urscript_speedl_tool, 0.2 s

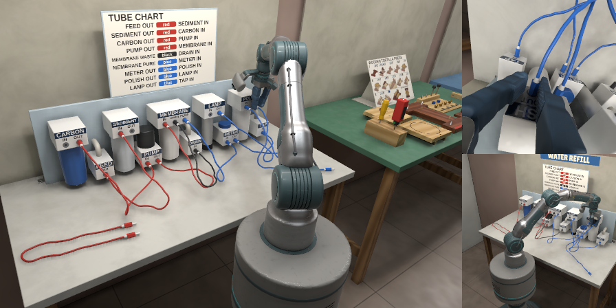R 143 589 1513, -10 99 13, -80 -1 -59, 21. Base. Camera 796, 3 49 87, 100 -6 0

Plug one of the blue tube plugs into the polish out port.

speedl(in_tool([0.061, 0.008, -0.107, 0.00, 0.01, 0.28]), a=5)
rq_move(196)
set_base([0.000, 0.000, 0.00])
